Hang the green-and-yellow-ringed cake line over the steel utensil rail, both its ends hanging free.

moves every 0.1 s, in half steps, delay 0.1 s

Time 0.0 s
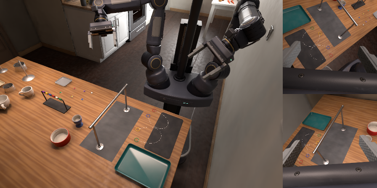C544 R456598436513553416401512492110e525559497 L560596392425566490464473589110e634560470

hold
L500498500
L501496497499502503500
L498492494498506508500
R503498501 L497488488497508514500e524500475
L494486483496510517500e534500464
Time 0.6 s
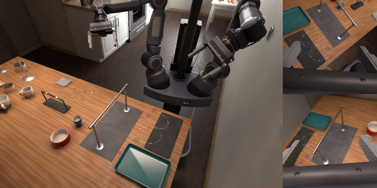C544 R456598436513553416401512492110e525559497 L560595392424564491466473590110e635560469

L490484478494512520500e538500452
L486486471494514523500e537502440
L482492464495516525500e536504427
L473500458496516527500e530506414
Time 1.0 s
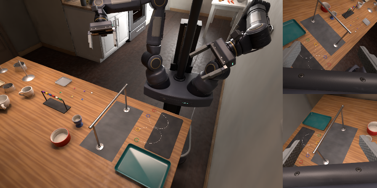C544 R456598436513553416401512492110e525559497 L557592386414551497480472594110e644560456

L462510453495516525500
L454526451495514522500
L442544452496512519500e494514392
L430562455497512514500e473516389
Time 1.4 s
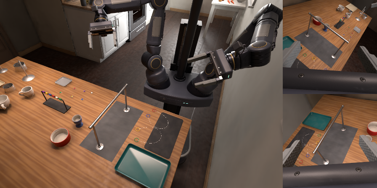C544 R456598436513553416401512492110e525559497 L549595377407536505495473596110e647562434

L417580463495512508500e453516390
L411600469495510503500e438520393
L407618482493510497500e421522404
L407628496491510489500e409524418
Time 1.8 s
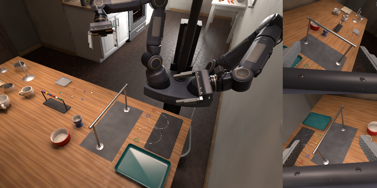C544 R456598436513553416401512492110e525559497 L532613369406531512504475597110e634566413

L413632509487510484500e401526435
L421638518484510482500e394526450
L431642526483512480500e390528462
L443634530481512479500e394526476
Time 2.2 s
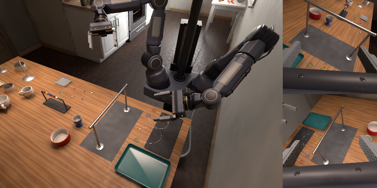C544 R456598436513553416401512492110e525559497 L514641371411542516510483598110e613572401

L457620530481512479500e404524488
L467608531481512479500e412524497
L478592529483512480500e424522504
L486572523485510484500e439518509
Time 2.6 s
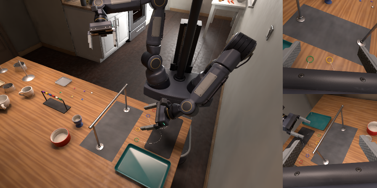C544 R456598436513553416401512492110e525559497 L505666377420557518518494598110e595577400

L494554516488506489500e453512509
L498534511491504494500e470508505
L500516507
L502504503
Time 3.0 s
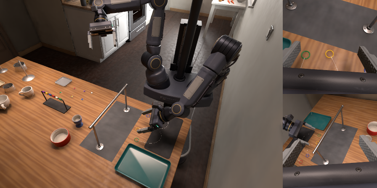C544 R456598436513553416401512492110e525559497 L503676379425564517522500598110e588579401

hold
hold
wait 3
L504496502
hold
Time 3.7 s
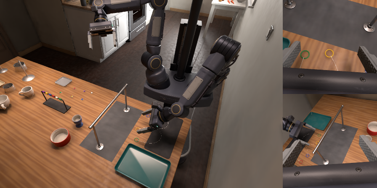C544 R456598436513553416401512492110e525559497 L503676380425564517522500598110e588579401

hold
hold
L498506504500500500494
L496516505
L493524504
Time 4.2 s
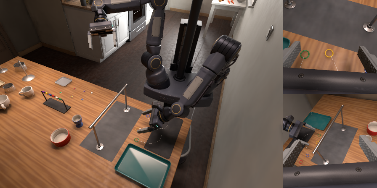C544 R456598436513553416401512492110e525559497 L503677380425564517522500598110e588580400

L492526503
L491526504499500498494
L492526505
L490526507500502500494
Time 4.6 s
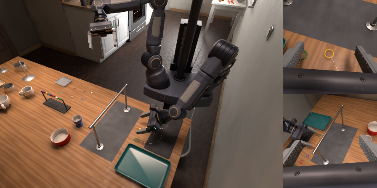C544 R456598436513553416401512492110e525559497 L501682380425564517522500598098e586583398

L492526503
L493526504500500500494
L493524504
L495522503498500501494
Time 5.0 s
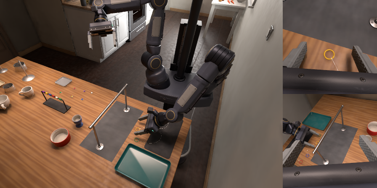C544 R456598436513553416401512492110e525559497 L499688381426565517522500597086e582588395

L498520501
L503518501500500500494
L503512501
L502506503500500500494
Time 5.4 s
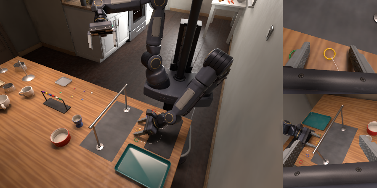C544 R456598436513553416401512492110e525559497 L498692381426565517523500597074e582590393

L502502503
L502502503500500500494
hold
L501502502500500500494
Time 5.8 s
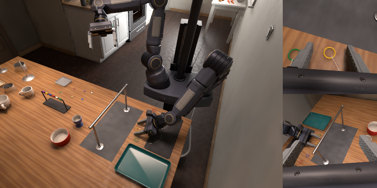C544 R456598436513553416401512492110e525559497 L498693381426564517523500597062e582591393

hold
L501502502500500500494
hold
L501502502500498500494
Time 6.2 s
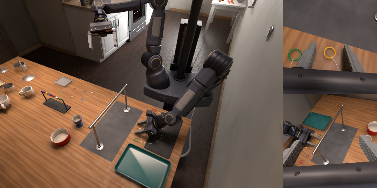C544 R456598436513553416401512492110e525559497 L498693381425564517523500597050e582591393

hold
L502502503500500500494
hold
L501502502500500500494
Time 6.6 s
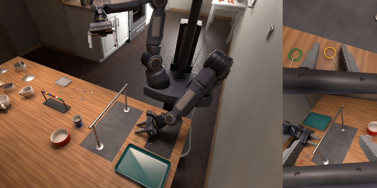C544 R456598436513553416401512492110e525559497 L498693381425564517522500598038e582591392

hold
L501502502499500498494
hold
L501502502500500500494
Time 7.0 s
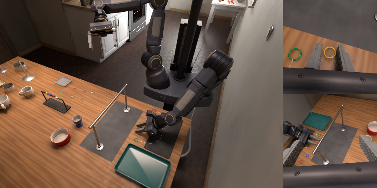C544 R456598436513553416401512492110e525559497 L498693381426565517522500598027e582591393

hold
L501502502500500500494
hold
hold
hold
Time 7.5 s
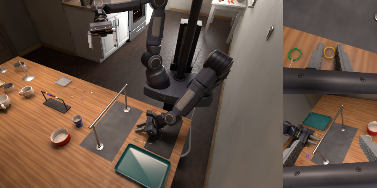C544 R456598436513553416401512492110e525559497 L498693381425564517522500598024e582591393

hold
L501486502
L502466503
L501434502
L503412501
L501394494499500503500e519442552
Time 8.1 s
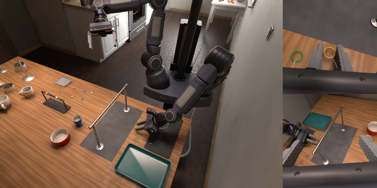C544 R456598436513553416401512492110e525559497 L498686381426565517522500598024e583586396

L499386487500498504500e524446551
L496386476502498506500e523458542
L496388464503498508500e523468532
L495388456501498509500
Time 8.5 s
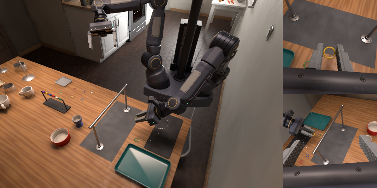C544 R456598436513553416401512492110e525559497 L498661378423562516521500598024e589574407

L494392454501498509500
L494392454502498511500
L495392456502496511500
L497388462502496511500
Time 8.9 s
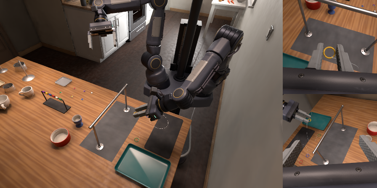C544 R456598436513553416401512492110e525559497 L496640368419557516520500598024e593571410

L497384473500498512500
L499384487501498513500
L502380496501496513500
L504378502503496512500e515482524
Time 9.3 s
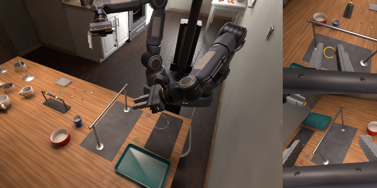C544 R456598436513553416401512492110e525559497 L495616363415550515517500598024e596568412

L502380503502496511500
L497384507502498511500
L494382509500498512500
L484386520500498512500
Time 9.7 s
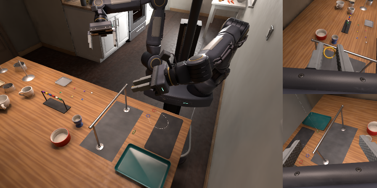C544 R456598436513553416401512492110e525559497 L495595363412545514515500599024e598566415

L470390531501496509500
L456402545501496509500
L445412555501498509500
L439420564500498507500
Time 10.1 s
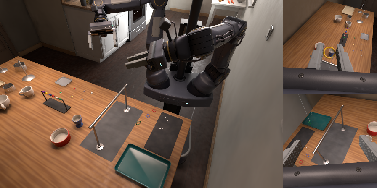C544 R456598436513553416401512492110e525559497 L489573369409539512513500599024e595566418

L435428566502498506500
L434438567
L435452566499500503500
L435472566
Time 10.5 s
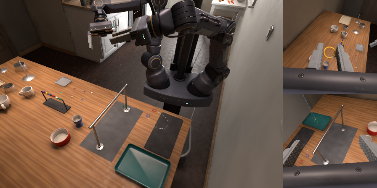C544 R456598436513553416401512492110e525559497 L474558383407535511512500599024e583569422

L435490566
L442510557500500500500
L452528548
L468556535501500497500
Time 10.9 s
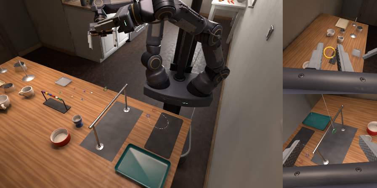C544 R456598436513553416401512492110e525559497 L461557395407536511512500599024e574573426

L482582524500502496500e512482533
L504602509498502494500e526478526
L521610499498502494500
L538610492499502491500
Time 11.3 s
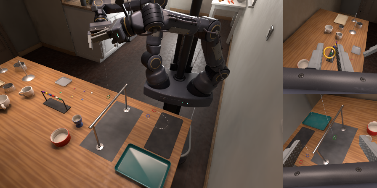C544 R456598436513553416401512492110e525559497 L457572399408538512513500599024e577570431

L550608485499500491500
L558600484499502491500
L565598482498502489500
L566594481498502489500
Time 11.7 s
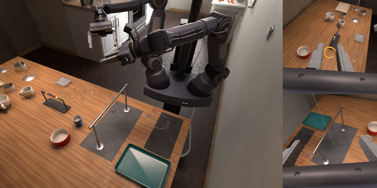C544 R456598436513553416401512492110e525559497 L468596396411543512514500599024e588565428

L566594481498502489500
L568594480498502489500
L568596480500502488500
L565596482501500490500e516500480
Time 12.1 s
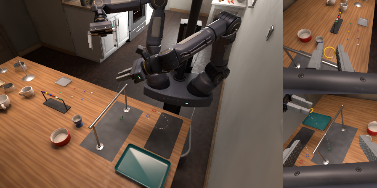C544 R456598436513553416401512492110e525559497 L479613392414549513515501599024e594564425

L557596485499500491500
L547606488499500491500
L534610490499500491500
L512612497499500491500
